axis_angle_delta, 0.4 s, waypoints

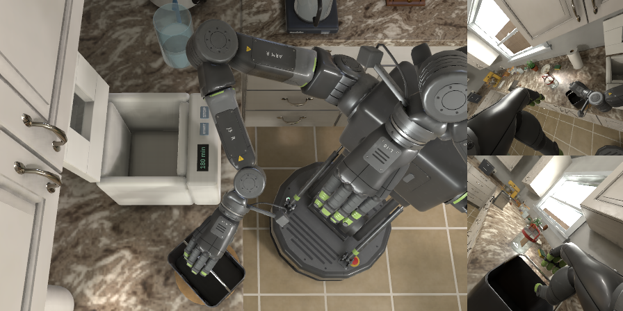R 536 -154 1114, 50 3 -87, 84 23 49, 36, tips 15 22 124, 21 73 125, 4 73 125, -12 71 122, -28 74 110. L 300 -48 1484, 0 0 -100, -100 0 0, 96, tips 15 12 123, 21 -106 124, 4 -106 125, -13 -107 122, -28 -104 102. Camera 562 -39 2166, -23 -23 -95, -71 71 0

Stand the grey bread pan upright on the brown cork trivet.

right position: -3.3 -0.3 5.3; gripper: 4.7; thumb: 0.0 -0.6 0.0; index: 0.0 0.5 0.0; middle: 0.0 0.5 0.0; ring: 0.0 0.8 0.0; little: 0.0 0.7 0.0
left position: -0.1 0.0 0.0; rotation: -0.67 -0.74 0.04 0.1
